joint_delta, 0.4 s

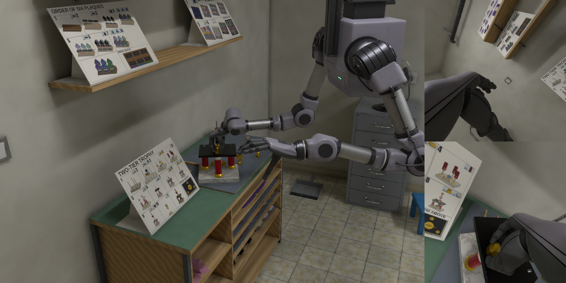R joints 10 6 78 -22 -63 53, 515 -391 180, -1 1 -100, 69 -72 -1, 24, tips 15 26 124, 22 64 126, 5 66 125, -11 40 65, -27 38 59. L joints -30 12 136 0 -20 0, 420 286 427, 75 4 -65, -65 20 -73, 96, tips 15 12 123, 26 -105 124, 5 -106 125, -16 -106 122, -40 -102 103. Torso joints 681. Base. Camera 564 1411 975, -1 -92 -38, -100 3 -4

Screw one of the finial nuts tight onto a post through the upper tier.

R570465395385377782480t504535487i499483493m500483493r500500495l500500497 L501496500502499494500 B500500500
